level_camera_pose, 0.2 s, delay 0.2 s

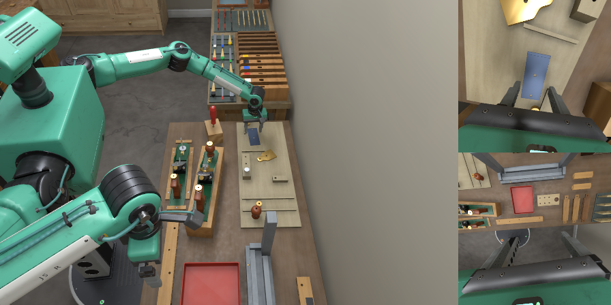R -151 593 251, 0 100 0, 12 0 -99, 110. L 108 1066 1069, -1 100 -1, -99 -1 -10, 59. Base. Camera 1116, -1 76 65, 100 1 0
R462648313500600500512500401110 L527767517499600499401499490059 B500500500

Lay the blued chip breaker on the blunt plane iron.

L527767517499600499401499489059
